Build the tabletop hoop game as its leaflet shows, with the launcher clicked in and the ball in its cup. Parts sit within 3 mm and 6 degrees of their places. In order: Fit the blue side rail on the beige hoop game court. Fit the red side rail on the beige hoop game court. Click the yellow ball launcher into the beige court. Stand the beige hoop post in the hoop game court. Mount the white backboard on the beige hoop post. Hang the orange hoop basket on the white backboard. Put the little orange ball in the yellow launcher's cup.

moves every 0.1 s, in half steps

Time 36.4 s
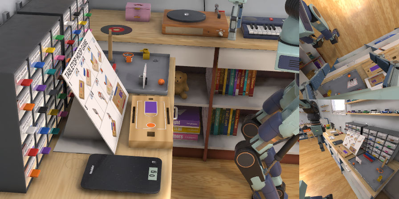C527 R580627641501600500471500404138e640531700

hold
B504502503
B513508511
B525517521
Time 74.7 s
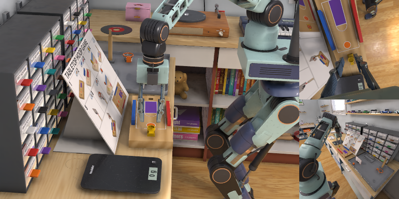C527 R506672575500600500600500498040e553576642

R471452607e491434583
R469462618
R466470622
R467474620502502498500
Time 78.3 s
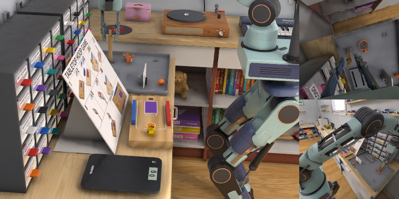C527 R462667737500600500600500493040e546572723

R500524500
R500512500
hold
hold
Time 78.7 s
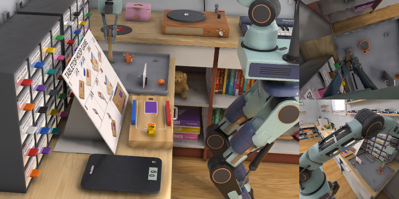C527 R462669737500600500600500493015e545573724

hold
hold
hold
R500466500
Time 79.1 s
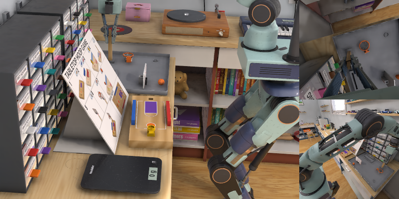C527 R462669737500600500600500493015e545573724

R503434495
R515424471
R526436442500498500500
R535450416
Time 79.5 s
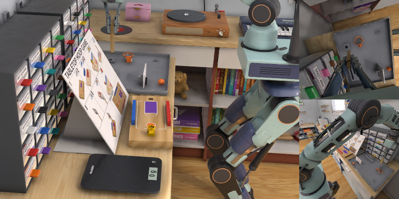C527 R465655731499600500600501494015e550564720

R540466407
R543476403
R543480403500498498500e533458467
R543482403
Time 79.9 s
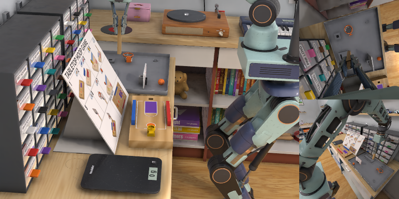C527 R475648708500600501600500495015e558552712

R543484401500498498500
R544488398
R545492400500498498500
R545498400
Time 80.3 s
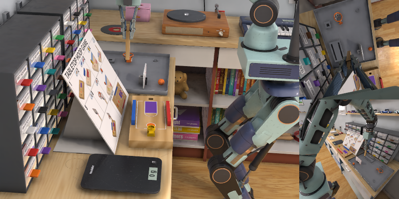C527 R485646686500600501600500496015e565545703

R545502400
R543504401500498500500
R543508401
R543512401
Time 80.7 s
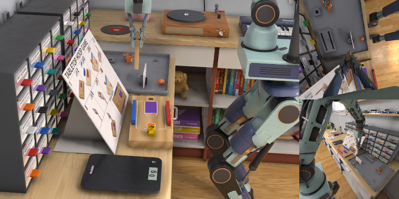C527 R495647664500600502600500497015e568542695

R543516403498498498500
R543518403
R543522403500498500500
R538526411
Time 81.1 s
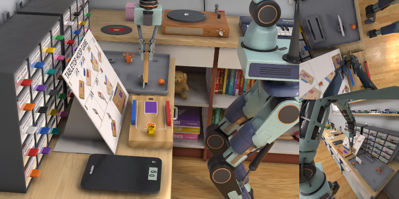C527 R504652643501600502600499498015e568542687

R534530422
R523538449
R511538473
R504526489
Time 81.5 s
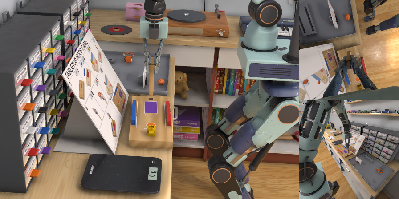C527 R508659633501600502600499498015e565544681

hold
hold
hold
hold
R500504500498498500500
